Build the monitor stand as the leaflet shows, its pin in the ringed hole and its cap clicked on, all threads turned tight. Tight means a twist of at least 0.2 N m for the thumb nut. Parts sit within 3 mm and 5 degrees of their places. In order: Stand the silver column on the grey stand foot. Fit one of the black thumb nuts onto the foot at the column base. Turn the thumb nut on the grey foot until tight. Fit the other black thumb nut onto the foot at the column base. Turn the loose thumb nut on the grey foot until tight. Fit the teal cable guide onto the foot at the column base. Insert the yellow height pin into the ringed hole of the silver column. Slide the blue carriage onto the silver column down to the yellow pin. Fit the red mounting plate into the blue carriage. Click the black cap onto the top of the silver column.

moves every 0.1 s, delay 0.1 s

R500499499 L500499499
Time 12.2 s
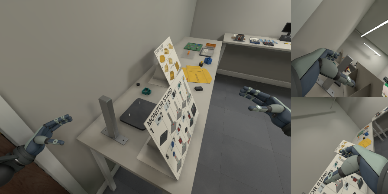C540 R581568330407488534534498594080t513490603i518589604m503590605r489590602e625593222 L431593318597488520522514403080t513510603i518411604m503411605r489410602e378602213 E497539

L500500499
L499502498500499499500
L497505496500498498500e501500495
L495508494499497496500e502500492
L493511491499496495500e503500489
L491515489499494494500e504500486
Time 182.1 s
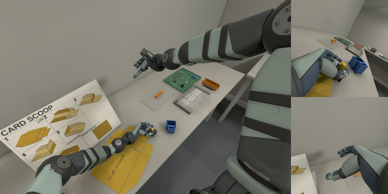C546 R489587373429570502502499600067t513499605i520579606m505579605r492534555e554516296 L508664343596526506506500400018t513482604i513439605m505463562r492467555e434609274 E476546

Lt500496500i500504500
hold
Lt500497500i500504500
Lt500497500i500504500
Lt500497500i500504500
Lt500497500i500504500
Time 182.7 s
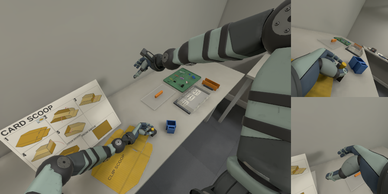C546 R489587373429570502502499600067t513499605i520579606m505579605r492534555e554516296 L508664343596526506506500400010t513476604i513445605m505463562r492467555e434609274 E476546

Lt500497500i501504500
Lt500496500i501504500
Lt500499500i500501500
Lt500495498i500505498m500500499r500500499
Lt501491497i501509497m500500497r500500497
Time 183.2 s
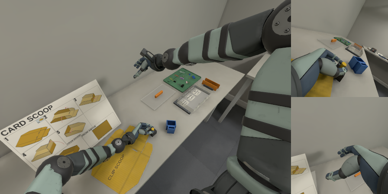C546 R489587373429570502502499600067t513499605i520579606m505579605r492534555e554516296 L508664343596526506506500400006t513474605i513448606m505463562r492467555e434609274 E476546

hold
Lt501491497m500500497
Lm500500497r500500498
Lr500500498
Li501509497m500500497r500500498
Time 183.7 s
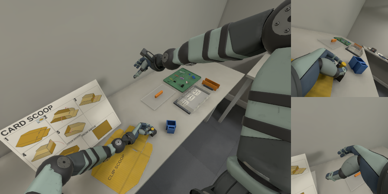C546 R489587373429570502502499600067t513499605i520579606m505579605r492534555e554516296 L508664343596526506506500400004t513473604i513449605m505463559r492467552e434609274 E476546

hold
Lm500500498r500500498
Lm500500498
E502500
Lm500500498r500499498 E516499
E543496
E576492
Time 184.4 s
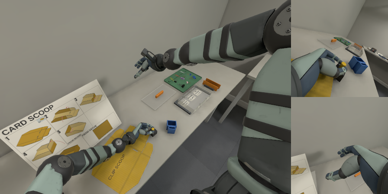C546 R491587373429570503503499600067t513499605i520579606m505579605r492534555e555516295 L510664343596526505505500400004t513473604i513449605m506463554r492466549e435609275 E477546

E608488
Lm500499499r500499499 E632486
E645485
E645485
E632486
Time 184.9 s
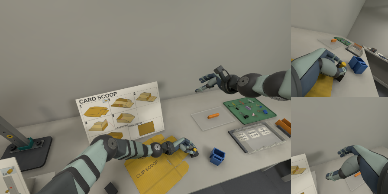C543 R568588356441570540555499583067t513499605i520579606m505579605r492534555e582518256 L569665321584526453451500413004t513473604i513449605m506462553r492465547e469610302 E508542

E607488
E572492
hold
hold
hold
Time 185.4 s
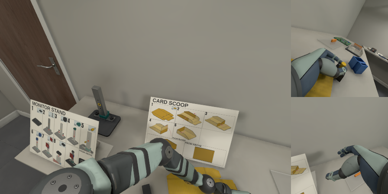C540 R624589303470570564590499543067t513499605i520579606m505579605r492534555e585519209 L607667272549526417414501450005t513473604i513449605m506462552r492465547e512611307 E539539

hold
hold
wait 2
L498489500
L498480500
L499475501500501501500
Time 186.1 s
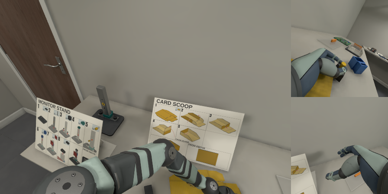C540 R626589300471570565591499541067t513499605i520579606m505579605r492534555e585519208 L607665270547526416413500451005t513473604i513449605m506462552r492465547e513610308 E540539

L497474501499503502500
L489468504499508503500
L479464509499512505500
L469464514499514507500
L461467517500514507500
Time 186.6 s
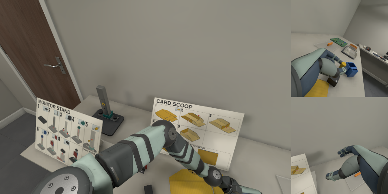C540 R626589300471570565591499541067t513499605i520579606m505579605r492534555e584519208 L603650272537527411408495460005t513473604i513449605m506462552r492465547e512593317 E540539

L457471520501513507500
L455475521501513506500
L453479521502513506500
L453481521503513507500
L453482522503513507500
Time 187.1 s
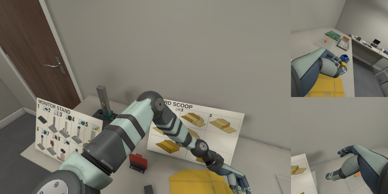C540 R626589300471570565591499541067t513499605i520579606m505579605r492534555e585519208 L580636282512532406403483482005t513473604i513449605m506462552r492465547e501571327 E540539

L453483523504513507500
L453485524504512507500
L453485524505512507500
L453486524505513508500
L453487525506513508500
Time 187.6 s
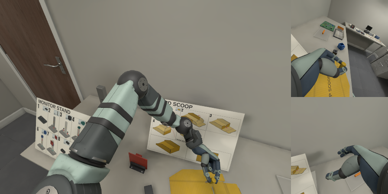C540 R626589300471570565591499541067t513499605i520579606m505579605r492534555e585519208 L555627294487538408404471501005t513473604i513449605m506462552r492465547e488555329 E540539

L454488526506513509500
L455489527507513510500
L455490528508514510500
L456490528508514511500
L458491528508514511500
